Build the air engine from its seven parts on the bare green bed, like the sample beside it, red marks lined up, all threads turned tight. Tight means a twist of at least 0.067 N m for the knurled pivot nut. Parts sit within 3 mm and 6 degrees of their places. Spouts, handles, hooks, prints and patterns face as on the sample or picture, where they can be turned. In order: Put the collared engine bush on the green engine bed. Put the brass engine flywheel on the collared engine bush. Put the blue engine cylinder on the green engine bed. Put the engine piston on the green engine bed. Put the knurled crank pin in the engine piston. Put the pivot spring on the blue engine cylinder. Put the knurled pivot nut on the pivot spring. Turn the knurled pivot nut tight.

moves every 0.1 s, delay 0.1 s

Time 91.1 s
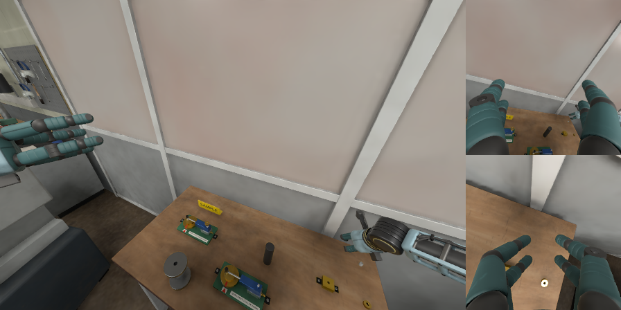C530 R619647335523589539597483481036t518474631i519526631m481526631r481474631e628565248 L431529318562507578573460445112t519566631i519434631m481434631r481566631e394599256

R541551500508526509500
R528552499507521508500e492535507
R515543498505513504500e492529507
R506531499
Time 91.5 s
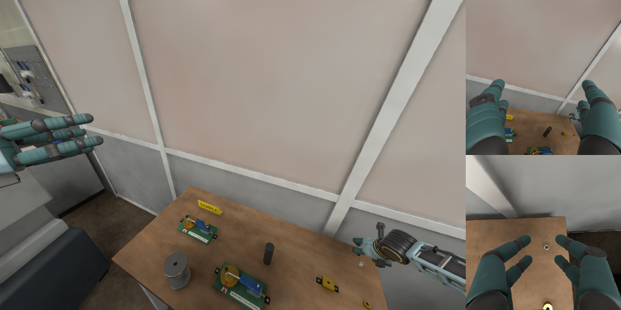C530 R634663336525588539587497450036t518474631i519526631m481526631r481474631e626574249 L431529318562507578573460445112t519566631i519434631m481434631r481566631e394599256

R501518500502502500500
hold
hold
R499500499
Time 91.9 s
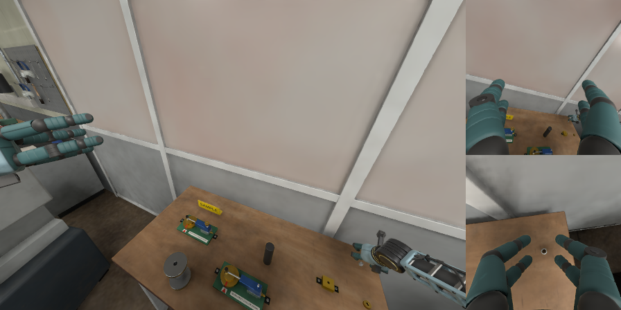C530 R636671336526588540584500445036t518474631i519526631m481526631r481474631e624579250 L431529318562507578573460445112t519566631i519434631m481434631r481566631e394599256

hold
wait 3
R498499499
hold
hold
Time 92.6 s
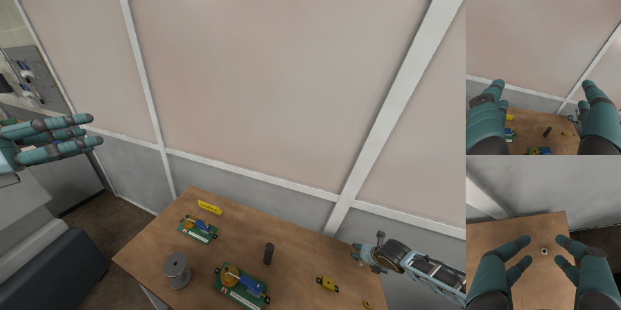C530 R636671336526588541584500445036t518474631i519526631m481526631r481474631e624579250 L431529318562507578573460445112t519566631i519434631m481434631r481566631e394599256

hold
R502507501t500505500i500494500m500495500r500505500
R505515503499500500500
R506520505t500505500i500494500m500495500r500505500
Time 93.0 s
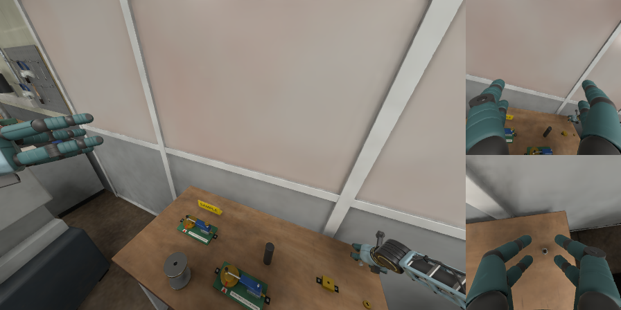C530 R636671336526588541584500445034t518475631i519525631m481525631r481475631e624580251 L431529318562507578573460445112t519566631i519434631m481434631r481566631e394599256

R506519506t500505500i500494500m500495500r500505500
R504513504t500505500i500494500m500495500r500505500
Rt500505500i500494500m500495500r500505500
Rt500505500i500494500m500495500r500505500
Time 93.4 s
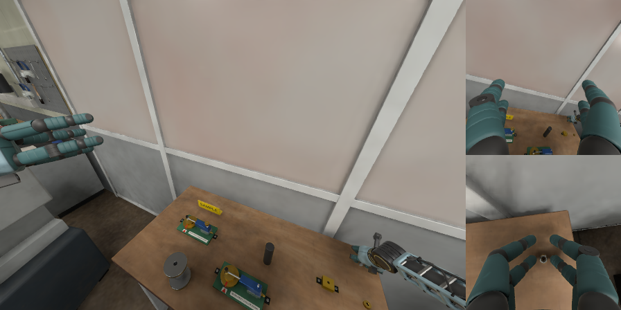C530 R638678338526588540584500445017t518483631i519516631m481518631r481482631e621586253 L431529318562507578573460445112t519566631i519434631m481434631r481566631e394599256

Rt500505500i500494500m500495500r500505500
Rt500505500i500494500m500495500r500505500
Rt500505500i500494500m500495500r500505500
Rt500505500i500494500m500501500r500499500
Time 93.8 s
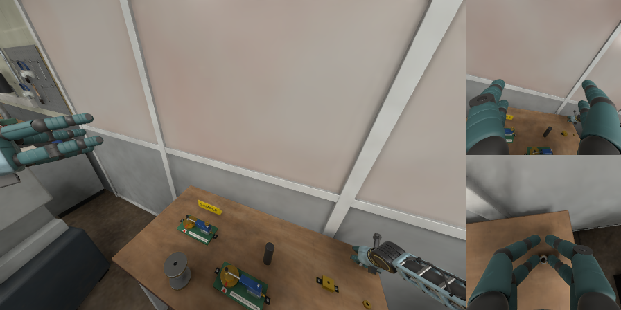C530 R638678338526588540584500445006t518488631i519510631m481513631r481486631e621586253 L431529318562507578573460445112t519566631i519434631m481434631r481566631e394599256

Rt500505500m500501500r500499500
Ri500499499m500498499r500502499
Rt500502498i500494497m500492497r500508497
Ri500494497m500493498r500507498
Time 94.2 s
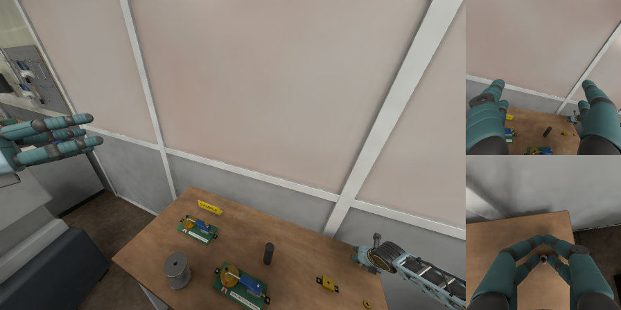C530 R638678338526588540584500445000t518493631i519507632m481513631r481486631e621586253 L431529318562507578573460445112t519566631i519434631m481434631r481566631e394599256

hold
Rt500502499
Rm500494498r500506498
R500495499i500496498
R500489499
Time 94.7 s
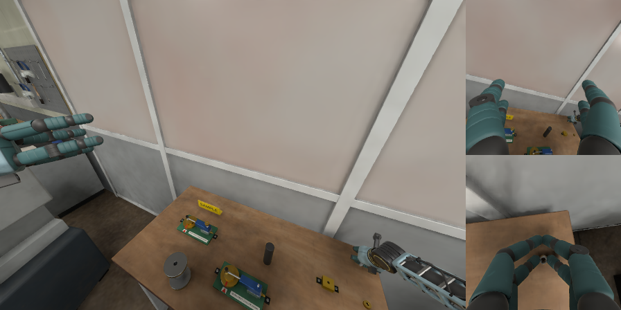C530 R638678338526588540584500445000t518492630i519505631m481512631r481487631e621586253 L431529318562507578573460445112t519566631i519434631m481434631r481566631e394599256

R500484499
R499482499
R499484499
hold
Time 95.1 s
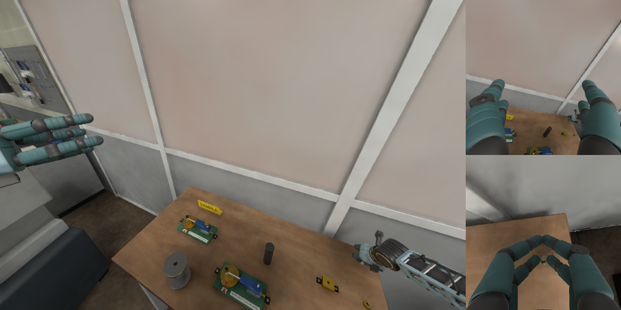C530 R638674338526588540584500445000t518492630i519505631m481512631r481487631e622583252 L431529318562507578573460445112t519566631i519434631m481434631r481566631e394599256

hold
hold
hold
R498488499500499500500
R494477498500498500500t500502499
